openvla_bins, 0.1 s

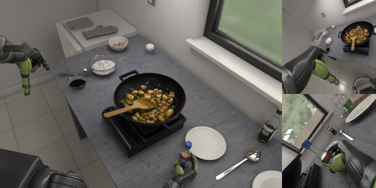R 198 278 1004, 6 -69 72, 100 4 -5, 38, tips 17 20 124, 22 72 125, 4 73 125, -12 73 121, -28 86 110. L -319 -48 699, 1 72 69, -21 68 -70, 72, tips 15 12 123, 15 -106 124, 6 -44 75, -10 -40 66, -21 -39 60. Camera 984, -1 -72 -69

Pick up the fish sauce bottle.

128 124 124 128 128 127 51 128 128 128 128 128 128 128 128 128 128 128 128 128 128 128 128 128 128 128 128 128 175 128 123 129 128 132 128 128 128 128 128 128 128 128 128 128
